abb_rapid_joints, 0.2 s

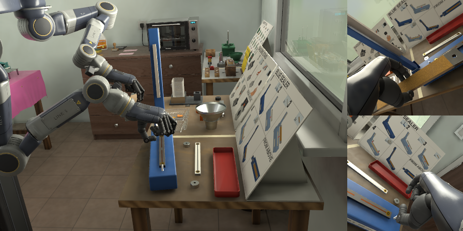R joints -27 5 20 114 -8 -67 7, 499 -160 141, 25 0 -97, 97 -1 25, 15, tips 17 26 107, 17 68 108, 6 44 74, -10 40 66, -22 39 60. L joints 41 89 -125 132 15 -78 112, 397 129 164, 19 -1 -98, -98 1 -19, 27, tips 15 -26 124, 24 -67 125, 7 -68 125, -10 -43 56, -22 -42 51. Torso joints 635. Base. Camera 511 -1008 554, 3 93 -37, 100 -6 -7
T_ROB_R: MoveAbsJ [-27.5,4.8,20.3,113.8,-7.8,-67.1,6.8], vmax, fine, tool0;
T_ROB_R: g_MoveTo 15.0;
T_ROB_R: Set_thumb [17.1,25.9,106.5];
T_ROB_R: Set_index [17.1,68.4,107.6];
T_ROB_R: Set_middle [6.1,43.5,74.0];
T_ROB_R: Set_ring [-9.8,40.2,66.1];
T_ROB_R: Set_little [-21.5,39.3,59.7];
T_ROB_L: MoveAbsJ [41.0,88.9,-124.8,132.0,15.1,-78.2,112.5], vmax, fine, tool0;
T_ROB_L: g_MoveTo 26.9;
T_ROB_L: Set_thumb [15.5,-25.6,124.1];
T_ROB_L: Set_index [24.1,-67.3,125.0];
T_ROB_L: Set_middle [6.5,-67.6,124.7];
T_ROB_L: Set_ring [-10.4,-42.6,55.8];
T_ROB_L: Set_little [-22.0,-42.0,50.6];
Set_torso [635.2];
Set_base [0.0,0.0,0.0];

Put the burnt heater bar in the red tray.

T_ROB_R: MoveAbsJ [-31.7,12.3,16.9,109.4,-13.9,-77.7,12.2], vmax, fine, tool0;
T_ROB_R: g_MoveTo 14.8;
T_ROB_R: Set_thumb [16.9,26.2,106.6];
T_ROB_R: Set_index [16.6,68.4,107.6];
T_ROB_R: Set_middle [6.1,43.5,74.1];
T_ROB_R: Set_ring [-9.8,40.2,66.2];
T_ROB_R: Set_little [-21.3,39.3,60.2];
T_ROB_L: MoveAbsJ [54.2,94.9,-130.1,133.8,8.4,-65.9,112.0], vmax, fine, tool0;
T_ROB_L: g_MoveTo 12.3;
T_ROB_L: Set_thumb [16.3,-42.8,120.0];
T_ROB_L: Set_index [22.8,-57.8,122.3];
T_ROB_L: Set_middle [6.1,-59.3,121.8];
T_ROB_L: Set_ring [-10.7,-42.9,55.5];
T_ROB_L: Set_little [-21.3,-41.2,51.2];
Set_base [-0.2,-0.1,0.0];
